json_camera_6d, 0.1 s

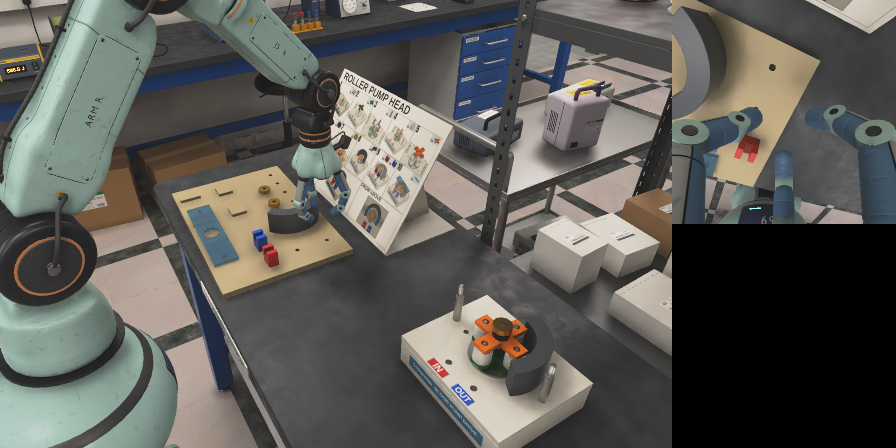R -34 -30 1035, 3 83 56, 37 52 -77, 44, tips 0 -30 146, 26 15 146, -26 15 146. Base. Camera 691, -3 -82 -58
{"arm": {"position": [-0.034, -0.030, 1.035], "rotation": [0.928, -0.231, 0.291, 0.371, 0.515, -0.773], "gripper": 0.044, "thumb": [0.000, -0.030, 0.146], "index": [0.026, 0.015, 0.146], "middle": [-0.026, 0.015, 0.146]}, "base": [0.000, 0.000, 0.000]}

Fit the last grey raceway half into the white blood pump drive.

{"arm": {"position": [-0.070, -0.043, 1.072], "rotation": [0.962, -0.179, 0.207, 0.272, 0.546, -0.792], "gripper": 0.044, "thumb": [0.000, -0.030, 0.146], "index": [0.026, 0.015, 0.146], "middle": [-0.026, 0.015, 0.146]}, "base": [0.000, 0.000, 0.000]}
